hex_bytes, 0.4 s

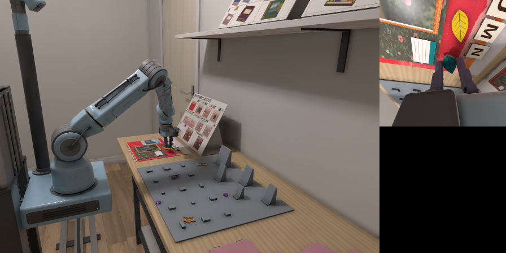R -120 495 1353, 0 100 -1, 69 0 73, 24. Base. Camera 541, 0 28 96, 100 0 0

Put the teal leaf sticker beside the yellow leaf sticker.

7D5828938804800832C68800800800
